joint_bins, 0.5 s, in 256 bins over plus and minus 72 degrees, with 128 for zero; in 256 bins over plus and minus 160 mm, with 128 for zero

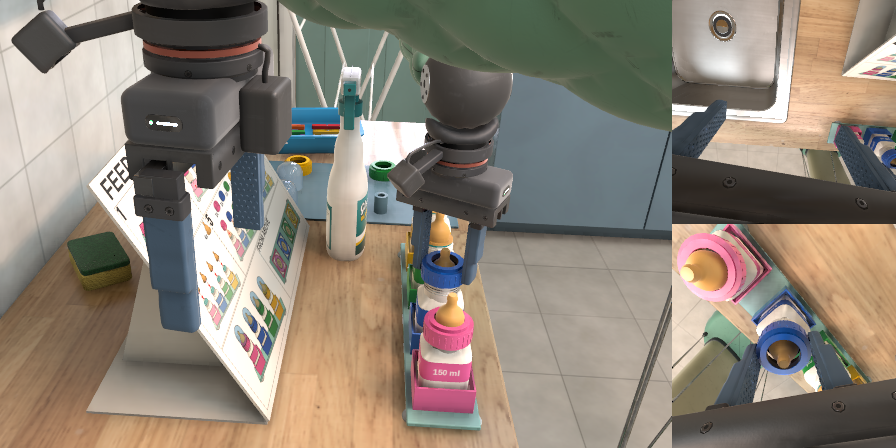R joints 78 8 -102 113 -107 83 -143, 495 204 1026, 0 0 -100, 94 -34 0, 48. L joints 69 81 -68 116 87 -92 34, 633 527 1207, 0 0 -100, 0 -100 0, 110. Torso joints 886. Base. Camera 492 874 1430, 17 -86 -48, -98 -20 2

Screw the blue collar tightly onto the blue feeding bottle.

127 128 127 127 127 127 128 92 128 128 128 128 128 128 128 255 128 128 128 128
